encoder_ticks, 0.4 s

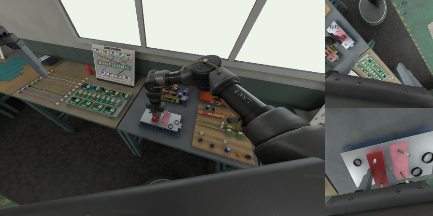R joints 86 -2 -114 69 -66 4 8, 550 -30 909, 0 0 -100, -43 -90 0, 35. L joints 161 36 -131 114 -79 51 164, 400 321 1362, 0 0 -100, -22 98 0, 110. Torso joints 842. Base. Camera 125 -10 1530, 61 -8 -79, -14 -99 0
3023,2029,754,2836,1295,2093,2143,35,3882,2463,556,3347,1144,2632,3917,110,842,0,0,2048

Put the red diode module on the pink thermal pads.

3011,2024,747,2821,1304,2090,2135,0,3882,2463,557,3348,1144,2632,3917,110,842,0,0,2048
